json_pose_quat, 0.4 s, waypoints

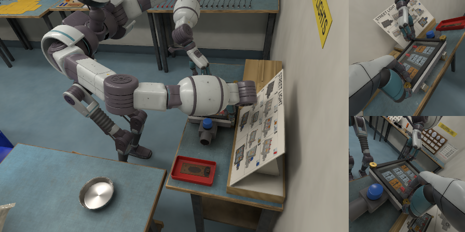R 817 -94 917, 0 0 -100, -46 89 0, 15, tips 20 39 153, 34 73 154, 9 74 155. L 593 132 915, 0 2 -100, -95 31 1, 16, tips 22 -39 153, 34 -75 154, 9 -75 154. Base. Camera 995 -906 1769, -35 61 -71, 91 39 -12
{"right": {"position": [0.817, -0.094, 0.917], "rotation": [0.001, 0.237, -0.972, 0.001], "gripper": 0.015, "thumb": [0.020, 0.039, 0.153], "index": [0.034, 0.073, 0.154], "middle": [0.009, 0.074, 0.155]}, "left": {"position": [0.593, 0.132, 0.915], "rotation": [0.003, -0.587, 0.809, 0.008], "gripper": 0.016, "thumb": [0.022, -0.039, 0.153], "index": [0.034, -0.075, 0.154], "middle": [0.009, -0.075, 0.154]}, "base": [0.000, 0.000, 0.000]}

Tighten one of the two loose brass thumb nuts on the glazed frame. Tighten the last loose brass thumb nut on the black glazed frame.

{"right": {"rotation": [0.002, 0.237, -0.971, 0.001], "gripper": 0.001, "thumb": [0.020, 0.059, 0.146], "index": [0.032, 0.063, 0.150], "middle": [0.008, 0.064, 0.150]}, "left": {"rotation": [0.000, -0.336, 0.942, 0.002], "gripper": 0.001, "thumb": [0.023, -0.059, 0.146], "index": [0.032, -0.066, 0.151], "middle": [0.009, -0.064, 0.149]}}
